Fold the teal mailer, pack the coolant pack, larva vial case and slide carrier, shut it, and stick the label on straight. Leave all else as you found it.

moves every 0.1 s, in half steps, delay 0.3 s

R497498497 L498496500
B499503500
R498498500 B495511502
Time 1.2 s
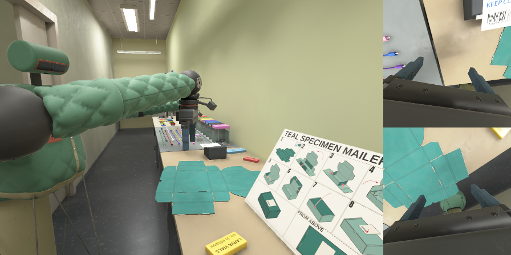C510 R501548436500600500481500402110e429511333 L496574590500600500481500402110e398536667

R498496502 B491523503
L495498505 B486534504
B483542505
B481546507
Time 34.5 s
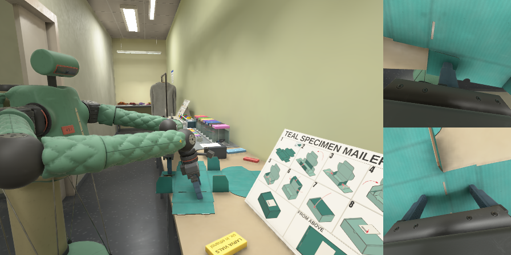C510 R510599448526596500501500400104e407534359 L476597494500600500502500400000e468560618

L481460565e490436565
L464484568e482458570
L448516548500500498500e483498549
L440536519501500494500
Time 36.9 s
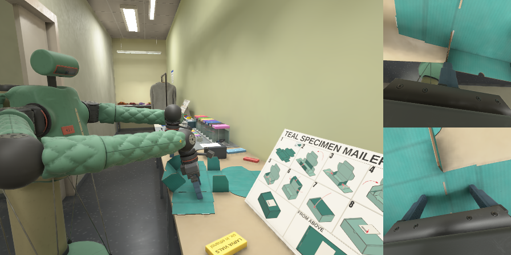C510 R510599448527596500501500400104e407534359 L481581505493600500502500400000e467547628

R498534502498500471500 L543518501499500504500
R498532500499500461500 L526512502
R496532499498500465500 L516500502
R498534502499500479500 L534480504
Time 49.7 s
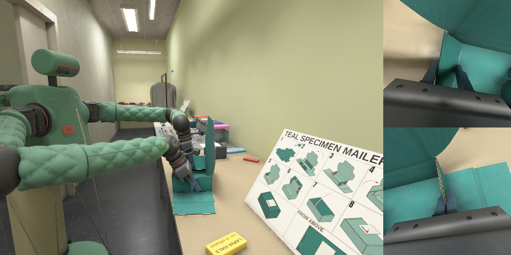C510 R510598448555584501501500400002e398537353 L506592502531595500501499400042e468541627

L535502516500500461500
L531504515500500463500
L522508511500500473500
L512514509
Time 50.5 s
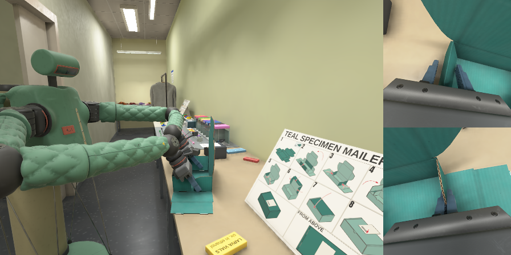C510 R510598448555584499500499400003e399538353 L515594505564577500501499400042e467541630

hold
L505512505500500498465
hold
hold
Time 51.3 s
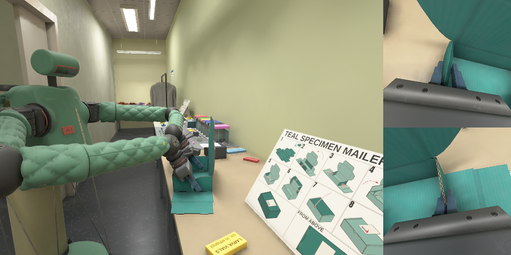C510 R510598448554584500501500400002e399538353 L515594505562578499500499400020e467541630

hold
hold
L505514505
L503522505
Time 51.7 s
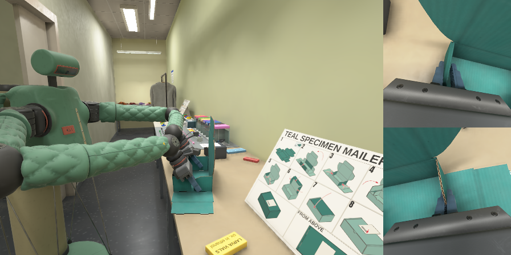C510 R510598448554584500500499400002e399538353 L515594505562578499500499400015e466541631

L503528503e503516486
L503534503e503516488
L503536503
hold
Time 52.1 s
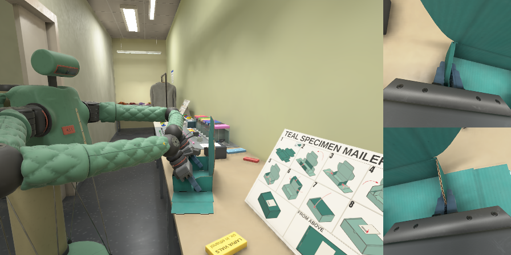C510 R510598448554584500500499400002e399538353 L515594506563578499500499400012e466541631

L504536501501496496492
hold
L504534501501496496504
hold
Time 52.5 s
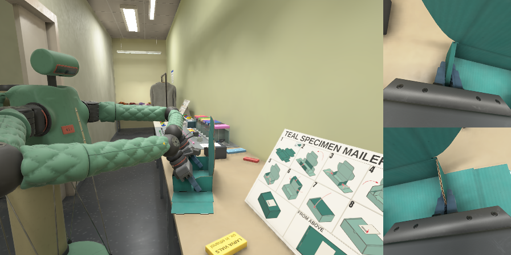C510 R510598449554584500500500400002e399538353 L515594506563578500500499400010e466541631

L504534499
hold
L504534499501496496504
hold
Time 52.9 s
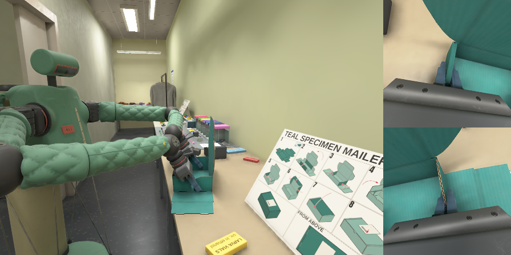C510 R510598449554584500500500400002e399538353 L515594506563578500500500400009e466541631

hold
hold
hold
hold
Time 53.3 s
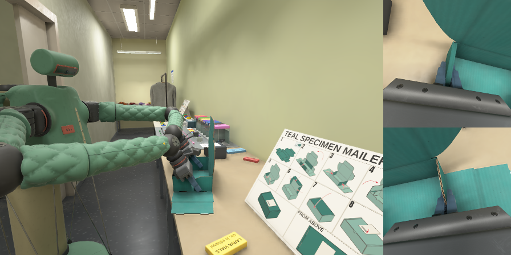C510 R510598449554584500500500400002e399538353 L515595506563578500500500400009e466541631

R498506500498498498540 L504534499501496496510
hold
hold
L504526499
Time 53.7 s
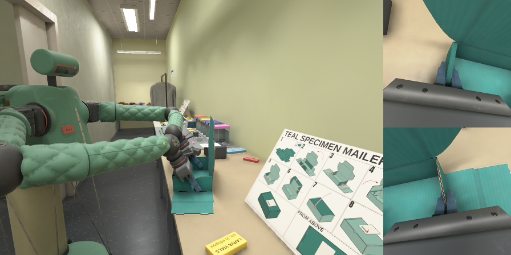C510 R510598449554584500500499400002e399538353 L515595506563578500500500400009e466541631

R498506500
L506524499502496492491
hold
hold
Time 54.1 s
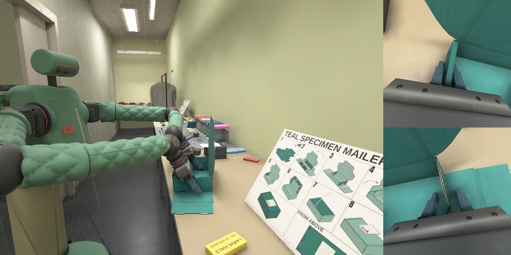C510 R510598449554584500501499400042e399538353 L515596506562579499500499400019e466542631

hold
R500500500
R498490500
R490462500
R478426499e490468492
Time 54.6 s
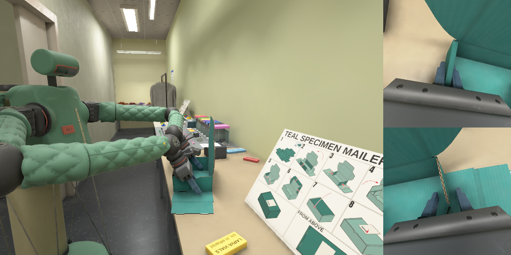C510 R510598449553585500501499400042e400538353 L515596506561579499500499400011e466542631

R468410489500500502500
R468416470500500510500
R474444441501502521500
R484474415502502529500
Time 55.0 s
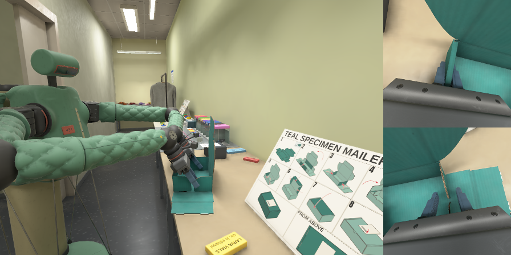C510 R506586448554584500501499400042e396532351 L515596506561579499500499400011e466542631

R492502400500502535500e476488487
R496520399500502537500e487492493
R499532403500502537500 Le503514484
R501540404500502537500 L506524501
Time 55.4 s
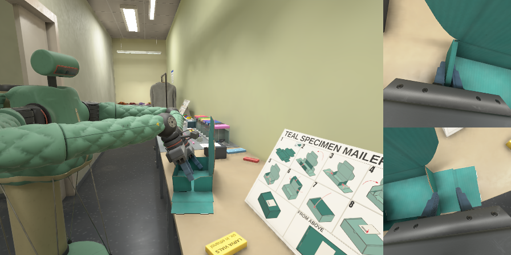C510 R502580431537593500500500400042e389527346 L515596506561579499500499400011e466542631

R501548412500502535500
R500556416501502533500
R500554434501502525500
R500552465499502514500
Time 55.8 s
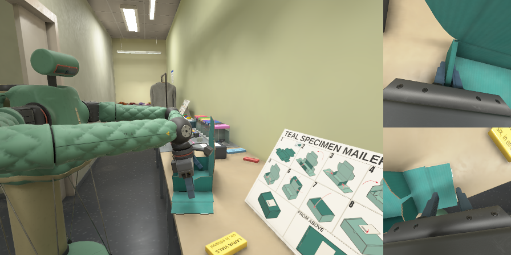C510 R503588412512599500499500400042e388528346 L515596506561579499500499400011e466542631

R499536487
R498516498
hold
hold
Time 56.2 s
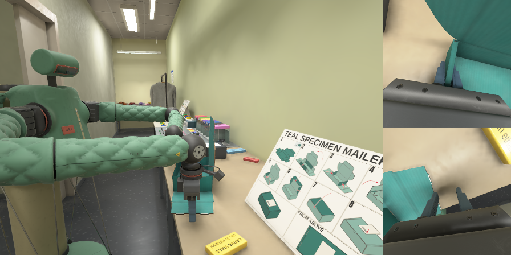C510 R503599402500600500498500400042e390532347 L515596506561579499500499400011e466542631

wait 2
R500504502
R501512504
R500510510
R500502516
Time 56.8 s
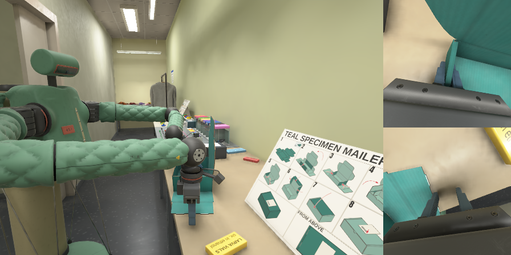C510 R503599402500600500498500400042e390532347 L515596506561579499500499400011e466542631

R500498516
R499492512
R500482510
R500476510504500501500
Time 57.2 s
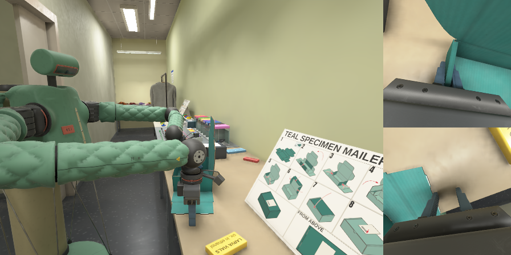C510 R503601403500600500498500400041e390533347 L515596506561579499500499400011e466542631

R499472514515500499500
R500474518527500500500
R499474522537500498500e489510493
R500476527539500499500e487514493
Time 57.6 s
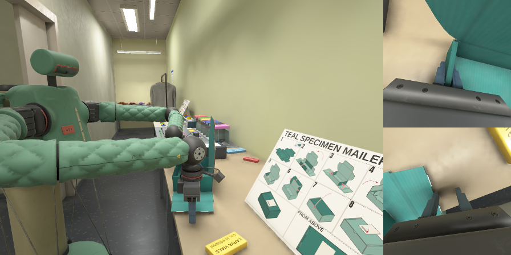C510 R503598404500600501498501400041e390532347 L515596506561579499500499400011e466542631

R499480531541500499500 Le504516482
R500484535541500499500e494534499
R500488537539500499500e494536499
R500498537535500500500e502540502
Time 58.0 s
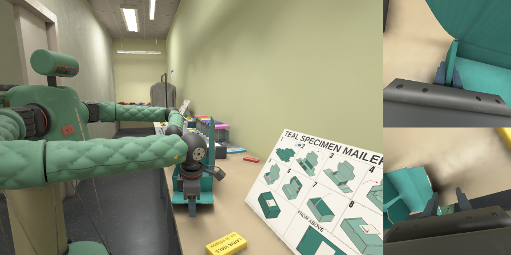C510 R503593407500597524498524403041e386534345 L515596506561579499500499400011e466543631

R501508543523500499500e511526507
R501520551
R500524553
R500518545
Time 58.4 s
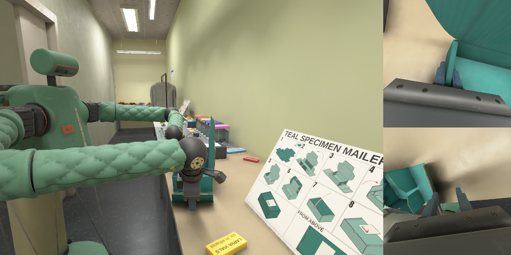C510 R503590412501587549498549413042e384539344 L515596506561579499500499400011e466542631

R498498545
R498476536
R500462535
R500464537
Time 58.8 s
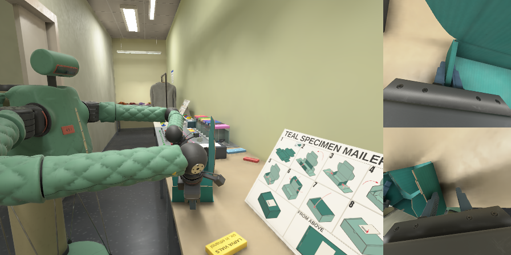C510 R503594422501587550498550413042e387541345 L515596506561579499500499400011e466542631

R501466543e526490514
R500470547e526486514
R500474553
R500482555
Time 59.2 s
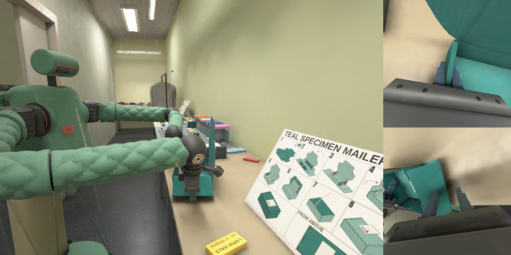C510 R504588429501587550498550413042e389539347 L515596506561579499500499400011e466542631

R499490557
R500498555
R500506553
R500512553498500502500
